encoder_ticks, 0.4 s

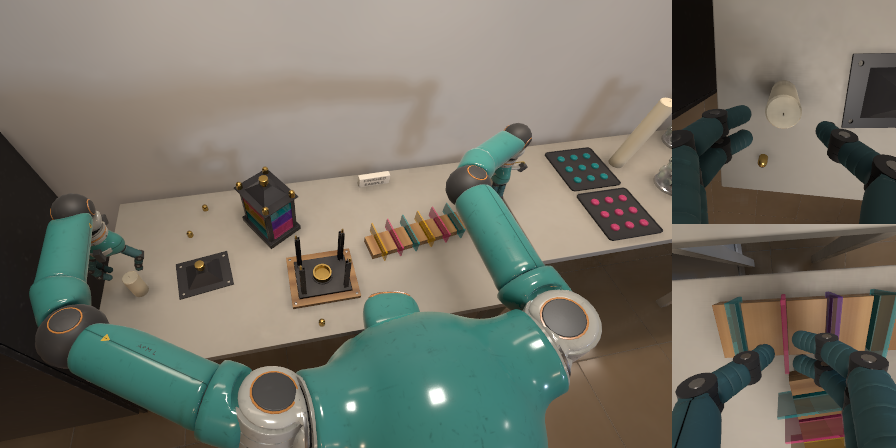R joints 98 17 117 65 87 81 -57, 516 -496 89, 0 0 -100, -100 9 0, 14, tips 0 -17 146, 12 15 147, -12 15 147. L joints 76 78 -75 57 -80 83 -95, 502 559 122, -1 1 -100, 0 -100 -1, 54, tips 0 36 146, 12 -35 147, -12 -35 147. Torso joints 483. Base. Camera -83 189 953, 57 -19 -80, -27 -96 3
3159,2238,3376,2789,3035,2969,1401,14,0,-17,146,12,15,147,-12,15,147,2915,2933,1197,2694,1138,2990,968,54,0,36,146,12,-35,147,-12,-35,147,483,0,0,2048

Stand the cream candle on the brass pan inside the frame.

3160,2238,3376,2790,3035,2969,1401,15,0,-17,146,12,15,147,-12,15,147,2874,2915,1195,2691,1138,2943,969,41,0,34,145,12,-33,147,-12,-33,147,483,0,0,2048
